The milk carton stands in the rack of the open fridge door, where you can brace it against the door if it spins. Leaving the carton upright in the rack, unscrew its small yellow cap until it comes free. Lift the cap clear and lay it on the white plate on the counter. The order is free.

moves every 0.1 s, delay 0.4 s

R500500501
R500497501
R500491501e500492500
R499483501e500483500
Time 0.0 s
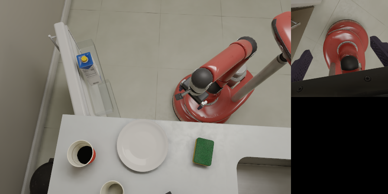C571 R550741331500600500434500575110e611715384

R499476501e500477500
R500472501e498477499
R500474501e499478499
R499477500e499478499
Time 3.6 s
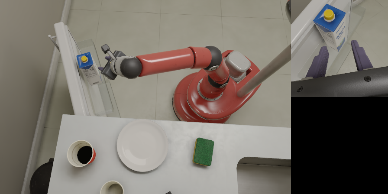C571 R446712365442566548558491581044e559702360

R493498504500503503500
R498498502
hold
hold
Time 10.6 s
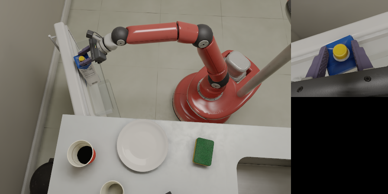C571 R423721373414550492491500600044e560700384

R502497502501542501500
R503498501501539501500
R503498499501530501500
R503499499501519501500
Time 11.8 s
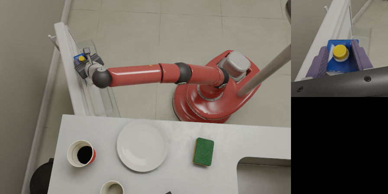C571 R424720374444550566576500564044e537720354

R501500501500499500500
R500501500500493500500
R500503500500485500500
R499504500500474499500e540461523
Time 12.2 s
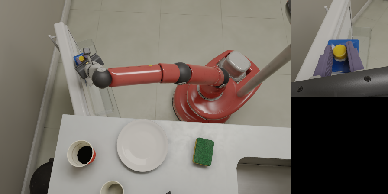C571 R424720374444550566576500565026e537720354

R498505499500466499500e543461533
R499506498500462499500e538469539
R499506498500462499500
R499506498500464498500
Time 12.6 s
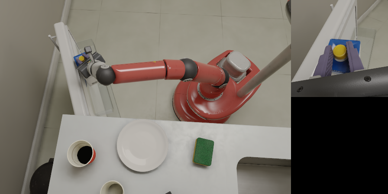C571 R424720374432550554562500578026e547710359

R499506498501467498500
R499507498501468499500
R500507497501468499500
R500506498500466498500
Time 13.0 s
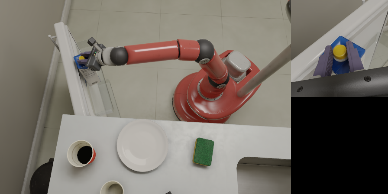C571 R423720373414549513516500599026e560700375

R499505497501463498500
R500504498500462499500
R501502498500463499500
R501501498500467500500
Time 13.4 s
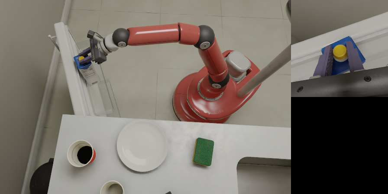C571 R424720372415549481477499597026e560700388

R501500498500476500500
R502500498501486500500
R501500498501494500500
hold
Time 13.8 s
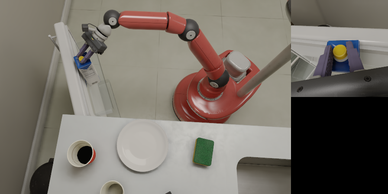C571 R424720372439550439429500571026e543717406

R501501500500499500500
hold
hold
hold
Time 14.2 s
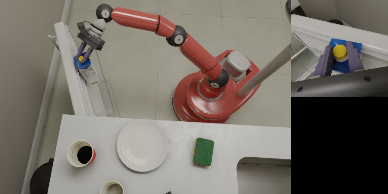C571 R424720371447550432421500562026e536724405

R500500500500506500518
R500500500500513500500
R500499500501524500500
R501497502501533500500
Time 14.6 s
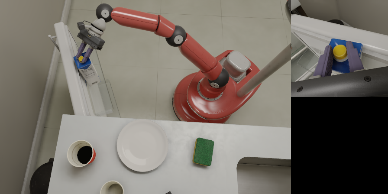C571 R424720371447550431421500561026e535724405

R501497503501539500500
R501499504501541500500
R501498503501539497500
R502497503501535493500
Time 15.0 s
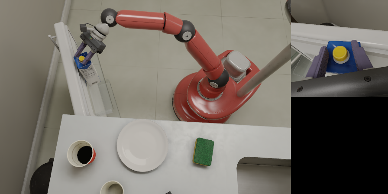C571 R423720371430551450442500582044e550710403

R501497504501533489500
R501498504500533487500
R501499502498533487500
R502499501498528489500
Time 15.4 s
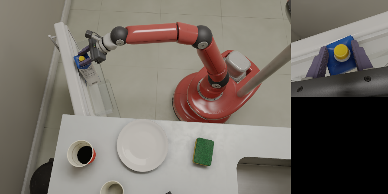C571 R423720372416554488486500599044e558701388

R503500500499521493500
R503499500499513497500
R502499500500506500500
hold
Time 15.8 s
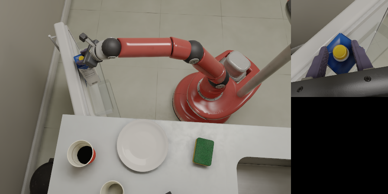C571 R423720374432569524533500594044e545710371

hold
R501499500500500500460
R501499500500500500460
R501499500500500500460
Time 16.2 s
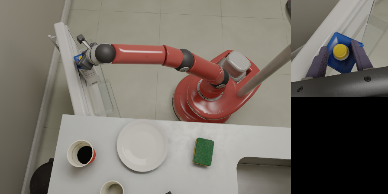C571 R424721374436570532544500590044e540714368

hold
R501499500500499500500
R501501500500494500500
R501502500499487500500
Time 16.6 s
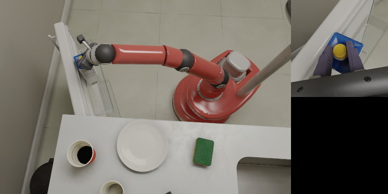C571 R424721374437571532544500590026e540714368

R501503499499477500500
R501504498500469499500
R501504498500465499500
R501503498500464499500e500501536
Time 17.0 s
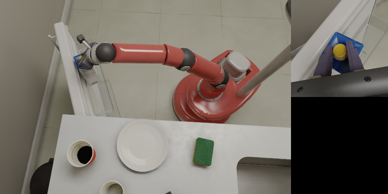C571 R424721374435570528540500592026e541713368

R500501498500465499500
R501500499499469499500
R501499499500477499500
R501499499500485500500
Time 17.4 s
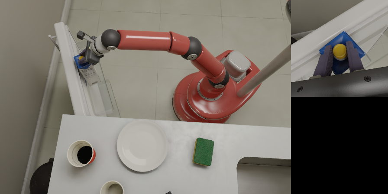C571 R424720373429570495492499600026e547708382

R501499499500492500500
hold
hold
R501499500500505500518
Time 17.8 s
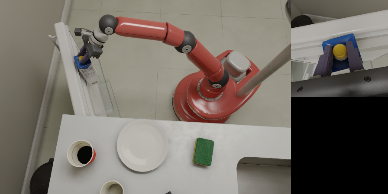C571 R424720372435571473461500592026e543712389

R501498501500511500500
R501498501500521500500
R501497501500530500500
R502496501500535500500
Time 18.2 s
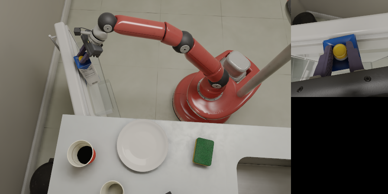C571 R424720372436571471459500591029e542713390

R501497502500536501500
R501499503501535501500
R502500501501532500500
R502500501500524500500
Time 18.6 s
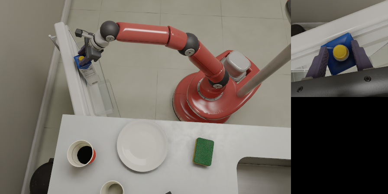C571 R424720373430571496495500600044e546709381

R502500501500516500500
R502499502500508500500
R501499500
hold
